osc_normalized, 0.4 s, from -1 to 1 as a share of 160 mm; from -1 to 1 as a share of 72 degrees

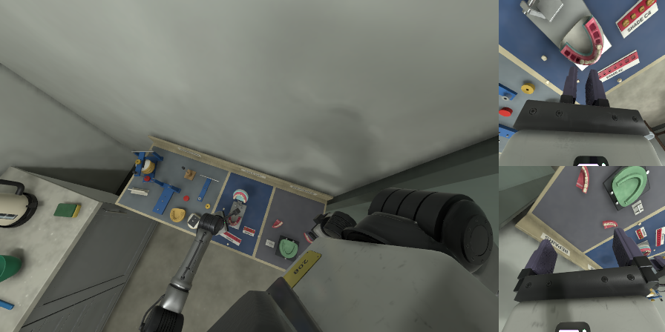R 20 -260 223, 0 0 -100, 0 100 0, 94. L 305 37 76, -8 -21 -98, -93 38 0, 17. Base. Camera 202 -36 961, 27 -23 -94, -65 -76 0

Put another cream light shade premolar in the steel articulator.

[0.000, 0.000, 0.000, 0.000, 0.000, 0.000, -1.00, -0.009, 0.140, -0.074, -0.012, 0.010, -0.524, 0.63, 0.000, 0.000, 0.000]
